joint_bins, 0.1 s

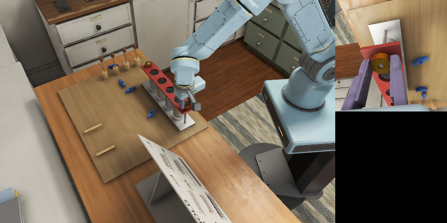R joints -11 33 -3 106 -9 48 53, 551 74 1000, 0 0 -100, 87 50 0, 27. Torso joints 581. Camera 640 693 1703, -4 -64 -76, -100 8 -2

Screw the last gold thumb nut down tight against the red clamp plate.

120 129 115 129 139 128 163 63 128
